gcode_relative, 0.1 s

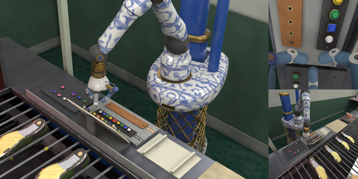R 373 -231 30, -2 -4 -100, 74 -67 1, 20, tips 0 -18 132, 16 9 132, -16 9 132. Base. Camera 1563 471 1068, -75 -34 -57, -42 91 2

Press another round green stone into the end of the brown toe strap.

G91 G1 X-13.8 Y-13.3 Z0.6 A-0.3 B0.1 C-0.9 S21.8
